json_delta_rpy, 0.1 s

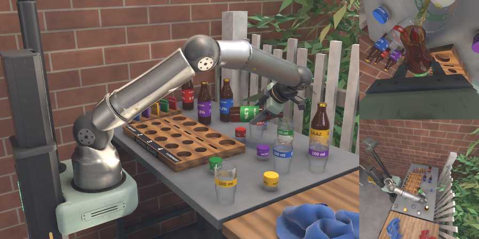R 603 -55 121, -18 71 -69, -58 -64 -50, 57. Base. Camera -235 -1000 522, 47 83 -32, 86 -50 -3

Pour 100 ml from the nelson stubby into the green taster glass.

{"arm": {"grip": 0.44}}
